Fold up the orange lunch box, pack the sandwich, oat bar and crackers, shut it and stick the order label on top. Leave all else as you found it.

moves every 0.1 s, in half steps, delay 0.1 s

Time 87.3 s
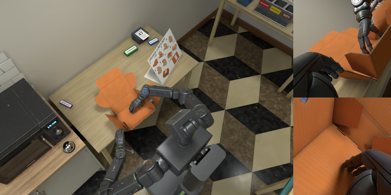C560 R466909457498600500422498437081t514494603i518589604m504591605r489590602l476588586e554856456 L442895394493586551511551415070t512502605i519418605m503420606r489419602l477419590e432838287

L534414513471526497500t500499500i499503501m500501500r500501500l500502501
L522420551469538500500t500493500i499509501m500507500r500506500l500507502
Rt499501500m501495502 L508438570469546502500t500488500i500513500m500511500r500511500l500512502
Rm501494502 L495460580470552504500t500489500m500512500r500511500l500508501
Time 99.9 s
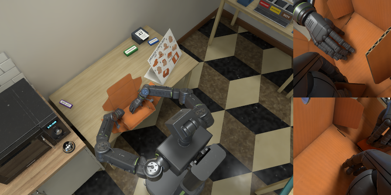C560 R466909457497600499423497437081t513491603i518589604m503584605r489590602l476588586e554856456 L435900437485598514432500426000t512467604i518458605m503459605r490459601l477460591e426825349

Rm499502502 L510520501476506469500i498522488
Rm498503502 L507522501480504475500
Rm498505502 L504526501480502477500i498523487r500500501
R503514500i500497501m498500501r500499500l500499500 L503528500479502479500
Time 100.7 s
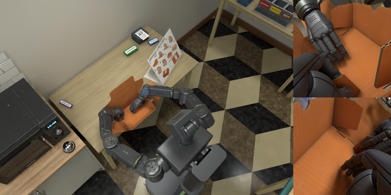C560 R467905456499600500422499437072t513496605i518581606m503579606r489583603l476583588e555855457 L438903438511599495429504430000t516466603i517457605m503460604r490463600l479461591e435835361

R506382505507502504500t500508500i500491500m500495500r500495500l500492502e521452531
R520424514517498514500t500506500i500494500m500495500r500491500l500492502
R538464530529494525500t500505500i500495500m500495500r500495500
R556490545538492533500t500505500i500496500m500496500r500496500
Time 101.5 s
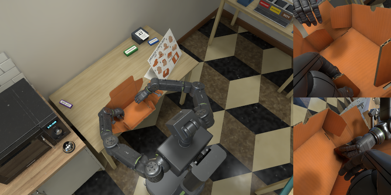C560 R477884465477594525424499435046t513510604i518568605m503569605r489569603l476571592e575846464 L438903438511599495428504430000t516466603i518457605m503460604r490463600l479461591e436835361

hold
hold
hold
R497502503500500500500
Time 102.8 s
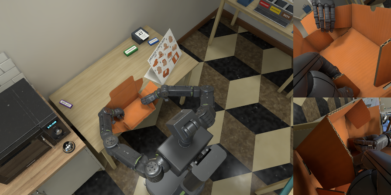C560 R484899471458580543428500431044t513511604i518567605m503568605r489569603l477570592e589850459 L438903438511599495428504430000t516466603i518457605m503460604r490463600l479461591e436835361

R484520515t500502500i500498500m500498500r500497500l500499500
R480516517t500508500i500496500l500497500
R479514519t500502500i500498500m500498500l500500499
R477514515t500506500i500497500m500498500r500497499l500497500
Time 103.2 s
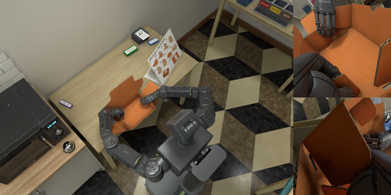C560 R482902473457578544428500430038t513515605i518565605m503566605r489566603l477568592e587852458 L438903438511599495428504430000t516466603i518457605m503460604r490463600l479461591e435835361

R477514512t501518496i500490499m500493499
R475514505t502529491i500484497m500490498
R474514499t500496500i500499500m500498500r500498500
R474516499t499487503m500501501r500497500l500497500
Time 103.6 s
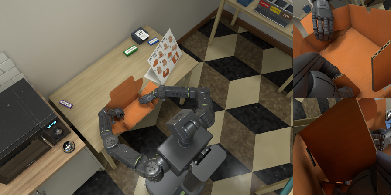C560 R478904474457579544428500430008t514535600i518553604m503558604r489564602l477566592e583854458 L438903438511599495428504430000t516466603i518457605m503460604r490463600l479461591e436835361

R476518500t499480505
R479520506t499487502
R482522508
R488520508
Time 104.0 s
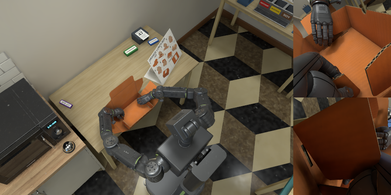C560 R474905474457579544428500430034t512514605i518560605m503561605r489561602l477563592e579856458 L438903438511599495428504430000t516466603i518457605m503460604r490463600l479461591e436835361

Rt500499500
Rt501501500i500498500m500497500r500498500l500499500
Rt501503500i500496500m500495500r500496500l500497500
Ri500496500m500495500r500496500l500497500
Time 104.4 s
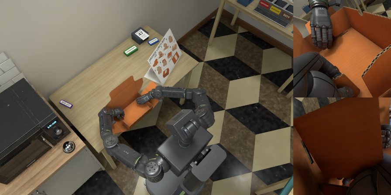C560 R473907475458579544428500430034t512513605i518560605m503559605r489560602l477563592e577856458 L438903438511599495428504431000t516466603i518457605m503460604r490463600l479461591e436835361

Ri500496500m500494500r500496500l500496500
Ri500496500m500494499r500496500l500496500
Ri500496500m500494499r500496500l500496500
Ri500495500m500495500r500496500l500495500
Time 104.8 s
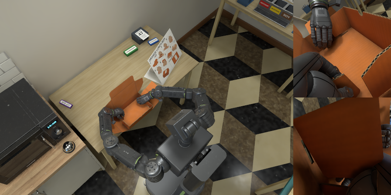C560 R473907475458579544428500430026t512515605i518554605m503552605r489555602l477558592e577856458 L438903438511599495428504431000t516466603i518457605m503460604r490463600l479461591e436835361

Ri500495500m500496500r500496500l500494500
Ri500495500m500496500r500496500l500494500
Ri500495500m500495500r500496500l500494500
Ri500495500m500495500r500496500l500494500
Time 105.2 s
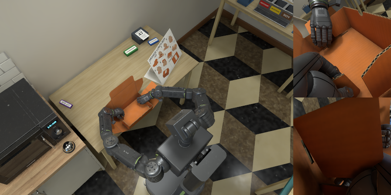C560 R473907475458580544428500430020t513515605i518549605m503547605r489550602l477551592e577856458 L438903438511599495428504431000t516466603i518457605m503460604r490463600l479461591e436835361

Ri500495500m500496500r500496500l500494500
Rt500509499m500499500r500494500l500493499
Rt502523494i499492496m500497498r500493500
Rt504536486i499486492m501494496
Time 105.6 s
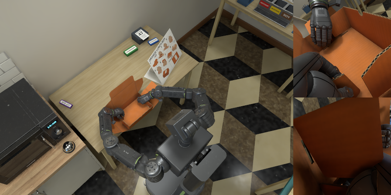C560 R473907475458580544428500430006t513523604i517542605m503542605r489543602l476542592e577856458 L438903438511599495428504431000t516466603i518457605m503460604r490463600l479461591e436835361

Rt505539478i499482488m501491494
Rt504531482i499482488
R501510498t504531482i499477487m501489495r500498500l500498500
R503512500m500489494
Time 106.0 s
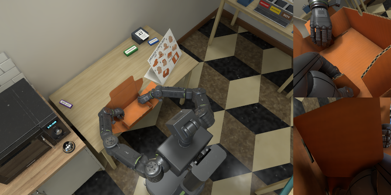C560 R473907475458579544428500430000t514532602i517542604m504540603r489540602l477542591e577856458 L438903438511599495428505431000t516466603i518457605m503460604r490463600l479461591e435835361

R503516500
R503518500i498477486 L503524497
R503520500
hold
Rt504533480i498479488m500490495 Lt503463474i498522487
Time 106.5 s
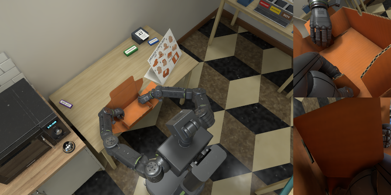C560 R473907475458579543428500430000t514531602i517541604m504539604r489539602l476540591e577856458 L438903438511599495428504431000t516466603i518457605m503460604r490463600l479461591e436835361

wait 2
R503518500506500505500
R503518500508500509500
R503520500509500511500 L503518497
R503520500511500512500 L503512497
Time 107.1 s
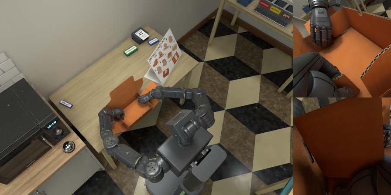C560 R473907475457579544428500430000t514532602i517541605m504539604r489539602l476540591e577857458 L438903438511599495428504431000t516466603i517456605m503460604r490463600l479461591e436835361

L503506497
L503502497t502471484i499517492m502507496l499500500
L503498497t500489496i500506498m501503499
L504496498t500501500i500499500m499500500r500499500l500499500
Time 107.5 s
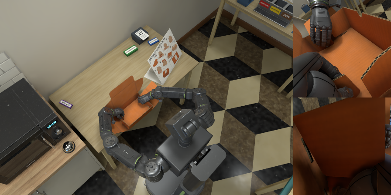C560 R473907475456578545428500430000t515532602i517542605m504539604r489539602l476540591e578857457 L438903437511599493428504431000t516466604i517456605m505460605r490463600l479461591e436835361

L504494498m497499500
L503488500m499501499
L503460500t501499499m500500499r500499500e487470494
L503428500t501502499i500496500m500497499r500496500l499496500
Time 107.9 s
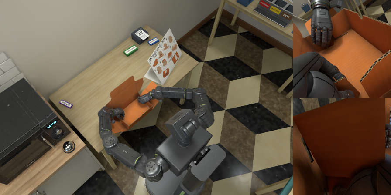C560 R473907475456577545428500430000t515532602i517542605m504539604r489539602l476540591e578857457 L438902437513599492428503430000t515469604i517455605m502458605r490461600l479460591e435834361

L503402500t499509500i500490500m500488500r499487501l498486501
L500394494500496500500t498516500i500485500m500480500r500477501l497480501
R507520498 L493394462509484502500t497518501i500482501m501481501r500477502l497479501e446430419
L484398426517468504500t498518500i500482500m501481500r500480501l499481501e431424359
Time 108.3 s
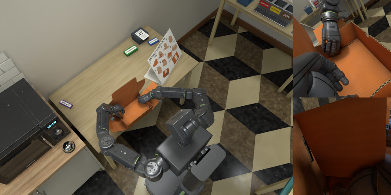C560 R473907475456577546428500431000t515532602i517542605m504539604r489539602l476540591e578857457 L438887437513599492429503429024t514480604i517443605m502444605r489444601l477444592e431826358

L479406392523454504500t499517500i500482500m501482500r500485501l499482499e431422314
Re507506495 L474418377527448505500t499514500i500485499m500484500r500484500l500485497
L467440376528448501500i500491500l501490497
L455462377530452499500
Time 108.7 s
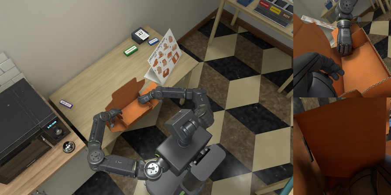C560 R473907475456577546428500431000t515532602i517542605m504539604r489539602l476540591e578857457 L434873422509599507447510416066t513500604i517422605m503422605r489422602l476422591e421814334

L437492374532460493500t500501500
L421516371532466490500
L414538376533472489500
L418552390533474489500
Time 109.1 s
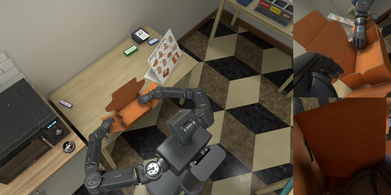C560 R473907475456577546428500431000t515532602i517542605m504539604r489539602l476540591e578856458 L424871403509596526468528410070t512502604i517420606m503420605r489419602l477420590e421814304

L439564424533480489500
L461572456532486490500
L479578482532490493500
L490584505531494495500
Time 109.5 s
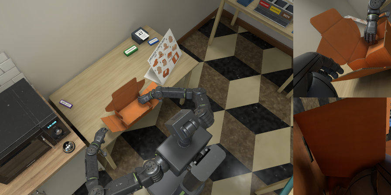C560 R473907475456577546428500431000t515532602i517542605m504539604r489539602l476540591e578856458 L414881391511589544479546414070t512502604i517420606m503420605r489419602l477420590e427824289

L500596534525498495500e523618535
L506592545520502496500e523618546
L508568536
L507536519
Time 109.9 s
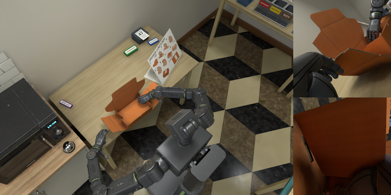C560 R473907475456577546428500431000t515532602i517542605m504539604r489539602l476540591e578856458 L414894396514582556481558421070t512502604i517420606m503420605r489419602l477420590e430839292

hold
hold
hold
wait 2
L503498503
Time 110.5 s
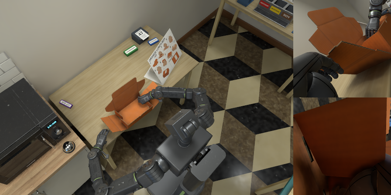C560 R473907475456577546428500431000t515532602i517542605m504539604r489539602l476540591e578856458 L414897397514581557481559421070t512502604i517420606m503420605r489419602l477420590e431845295

L503498505
hold
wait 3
R506520500508500509500t503529482i498480488m500492494
R506520500509500511500t502525487i498482491m500493496
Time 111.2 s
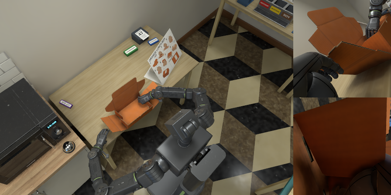C560 R473907475456577546428500431000t515532602i517542605m504539604r489539602l476540591e578856458 L414897398514581557481559421070t512502604i517420606m503420605r489419602l477420590e431845295

Rt501521489i499484492m500494496
R506518500509500511500t500519492i499486493m499495497
R506518500511500512500t500517493i499486493
Rt500515494i500487494
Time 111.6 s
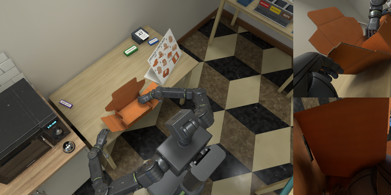C560 R473907476456576547428500431000t516533602i516543605m504539604r489539602l476540591e578856458 L414897398514581557481559421070t512502604i517420606m503420605r489419602l477420590e431845295

R506518500t500514494i501488494m501496498
R506518500509498511500i500488495
Rt499513495
hold
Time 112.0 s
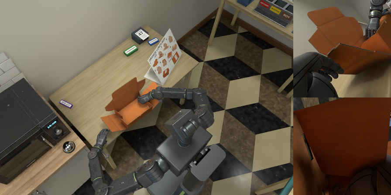C560 R472907476455575548428500431000t516533602i515543605m504539604r489539602l476540591e578857457 L414897398514581557481559421070t512502604i517420606m503420605r489419602l477420590e431845295

hold
Rt499512495i502489495
Rt499512496
hold
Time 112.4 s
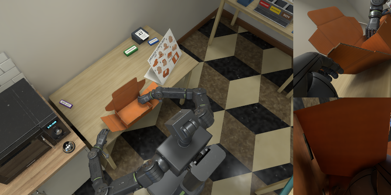C560 R472907476455575548428501431000t516533602i514542605m504539604r489539602l476540591e579857457 L414897398514581557481559421070t512502604i517420606m503420605r489419602l477420590e431845295

R504518498
hold
R504518501
hold
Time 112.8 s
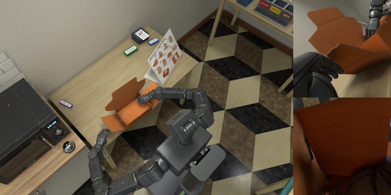C560 R472907476455575548428501431000t516533602i514542605m504539604r489539602l476540591e578857457 L414897398514581557481559421070t512502604i517420606m503420605r489419602l477420590e431845295

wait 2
R504516501t498510496i502490496m500497498
Rt498509497i503491497
R503514500508498512500t498507498m500498499
R503514500510498513500i501492497
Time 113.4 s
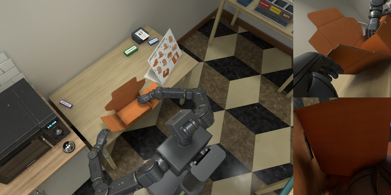C560 R472907476455575548428501431000t517533602i516543605m503539604r489539602l476540591e578857457 L414897398514581557481559421070t512502604i517420606m503420605r489419602l477420590e431845295

R503514500t497506498
R503514500509498511500
hold
Rt496506498i500493497
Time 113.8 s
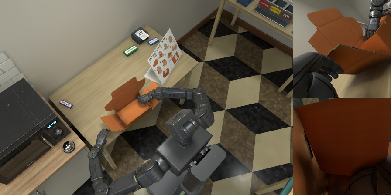C560 R472907476453574549428500431000t518532602i517543605m504539604r489539602l476540591e579857457 L414897398514581557481559421070t512502604i517420606m503420605r489419602l477420590e431845295

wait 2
R504512498508500512500
hold
R504510501511500512500
R504512501511498512500 L505498507
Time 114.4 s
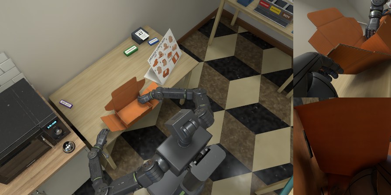C560 R472906476453573550428500431000t518531602i518543605m504539604r489539602l476540591e579857457 L414897398514581557481559421070t512502604i517420606m503420605r489419602l477420590e431845295

R504512501 L511490536e501514520
L522480569502502501500e502526541
L538474591507508498500e507544556
L553472595513514498500e515554563
